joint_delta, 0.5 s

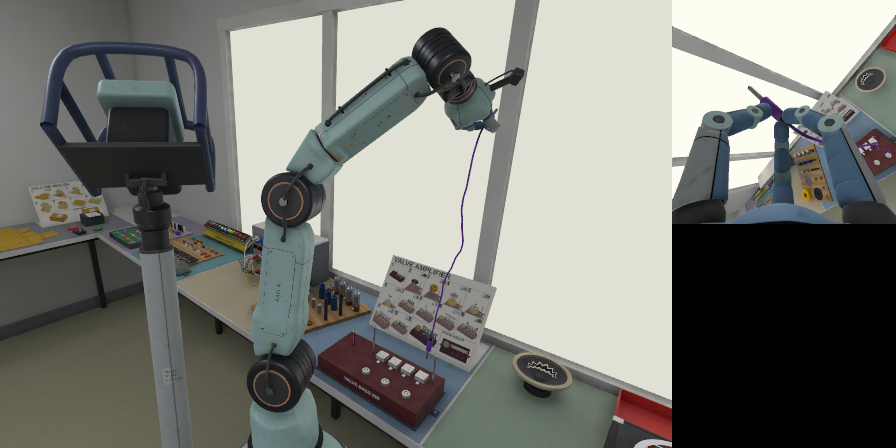R joints 120 0 55 59 83 139, 31 -452 822, 49 -76 -42, -22 36 -91, 12, tips 0 -25 146, 9 1 144, -9 1 144. Torso joints 284. Base. Camera -678 73 857, 92 -26 -31, -26 -96 2

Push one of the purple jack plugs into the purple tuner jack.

R500500500500500500488t500500500i489500494m512498495
